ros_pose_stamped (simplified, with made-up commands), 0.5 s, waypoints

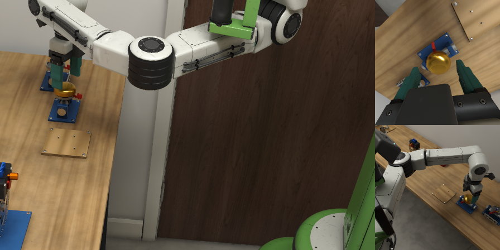R 832 79 107, 1 0 -100, 22 98 0, 75. Camera 340 1433 936, 9 -83 -55, -97 -19 12
pose: {position: {x: 0.8318, y: 0.0795, z: 0.1072}, orientation: {x: 0.109, y: 0.994, z: 0.002, w: 0.006}}
gripper: {position: 0.0750}

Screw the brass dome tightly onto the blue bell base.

pose: {position: {x: 0.7933, y: 0.0729, z: 0.1528}, orientation: {x: 0.108, y: 0.985, z: 0.036, w: 0.128}}
